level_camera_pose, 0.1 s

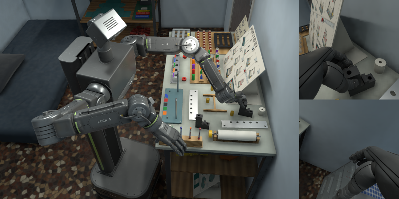R 14 800 537, 0 100 0, 93 0 -36, 81, tips 13 -10 103, 18 89 104, 3 90 105, -11 90 102, -24 88 86. L 427 1110 983, 50 85 -18, -33 0 -94, 17, tips 13 -23 104, 21 -53 105, 5 -53 105, -8 -34 52, -17 -33 47. Base. Camera 1190, -5 72 69, 100 7 0
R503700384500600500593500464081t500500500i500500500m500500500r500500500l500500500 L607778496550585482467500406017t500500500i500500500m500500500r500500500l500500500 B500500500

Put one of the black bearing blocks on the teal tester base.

L606773496550585481464500407002t502476491i497513495m500511495r500500499l500500498
